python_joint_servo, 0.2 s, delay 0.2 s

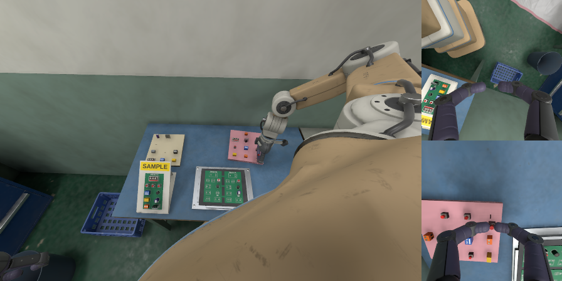R joints 75 79 -120 113 -48 -21 -13, 216 -465 41, 2 -2 -100, -66 75 -3, 6, tips 0 -11 129, 0 12 131. L joints 109 43 -118 124 -70 3 60, 320 287 200, 0 0 -100, 31 95 0, 19, tips 0 18 130, 0 -17 130. Torso joints 597. Base. Head -40 53. Camera 73 -49 659, 46 -39 -80, -64 -77 0
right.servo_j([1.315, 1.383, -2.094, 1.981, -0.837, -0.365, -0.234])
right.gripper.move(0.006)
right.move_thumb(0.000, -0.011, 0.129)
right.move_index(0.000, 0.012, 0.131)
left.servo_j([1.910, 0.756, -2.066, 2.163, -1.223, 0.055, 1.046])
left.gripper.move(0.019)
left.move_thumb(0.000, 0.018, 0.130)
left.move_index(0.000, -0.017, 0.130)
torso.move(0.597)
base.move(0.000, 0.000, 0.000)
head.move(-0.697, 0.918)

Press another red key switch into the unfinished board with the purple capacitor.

right.servo_j([1.311, 1.172, -2.040, 2.148, -1.000, -0.471, 0.092])
right.gripper.move(0.000)
right.move_thumb(0.000, 0.004, 0.119)
right.move_index(0.000, -0.014, 0.112)
left.servo_j([1.909, 0.756, -2.066, 2.161, -1.222, 0.056, 1.043])
head.move(-0.695, 0.918)
